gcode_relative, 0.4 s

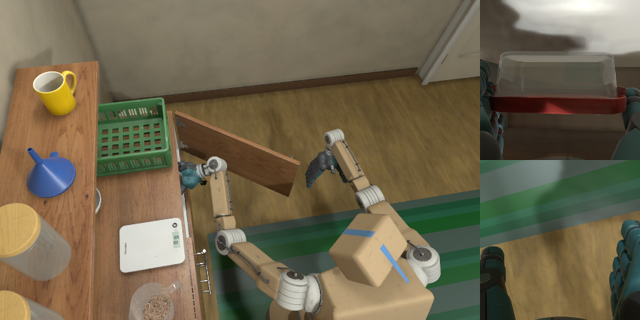R 725 -158 431, -29 -1 -96, 24 97 -9, 156, tips 0 -96 181, 43 93 184, 14 93 184, -14 93 184, -43 93 184. L 741 646 586, 5 90 -43, -100 4 -2, 156, tips 0 98 176, 43 -101 179, 14 -101 179, -14 -101 179, -43 -101 179. Camera -83 509 2039, 52 -13 -84, -18 -98 4

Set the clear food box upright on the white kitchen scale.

T2 G91 G1 X-36.4 Y-64.6 Z8.1 A0.5 B0.3 C-4.9 S156.4
